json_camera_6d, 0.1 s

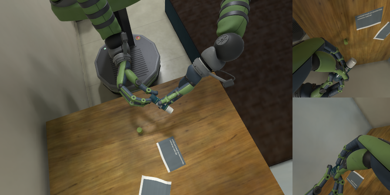R 14 -5 518, 82 58 -4, -56 76 -33, 21, tips 15 22 147, 23 58 144, 6 57 144. L 51 16 512, -83 54 -14, 2 -22 -98, 20, tips 16 -26 147, 23 -61 144, 6 -61 145. Camera 720, -10 -37 -93
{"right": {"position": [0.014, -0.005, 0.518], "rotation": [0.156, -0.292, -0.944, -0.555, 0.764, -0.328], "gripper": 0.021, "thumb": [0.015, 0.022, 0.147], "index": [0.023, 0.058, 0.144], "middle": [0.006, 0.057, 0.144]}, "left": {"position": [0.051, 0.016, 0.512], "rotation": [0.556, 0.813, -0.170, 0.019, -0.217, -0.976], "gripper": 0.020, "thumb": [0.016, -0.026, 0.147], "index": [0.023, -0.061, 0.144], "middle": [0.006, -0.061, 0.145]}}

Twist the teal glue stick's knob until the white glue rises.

{"right": {"position": [0.014, -0.006, 0.518], "rotation": [0.424, -0.657, -0.623, -0.396, 0.484, -0.780], "gripper": 0.006, "thumb": [0.016, 0.032, 0.147], "index": [0.022, 0.050, 0.141], "middle": [0.006, 0.054, 0.143]}, "left": {"position": [0.050, 0.016, 0.512], "rotation": [0.556, 0.813, -0.171, 0.018, -0.217, -0.976], "gripper": 0.005, "thumb": [0.019, -0.056, 0.143], "index": [0.020, -0.039, 0.135], "middle": [0.006, -0.049, 0.139]}}
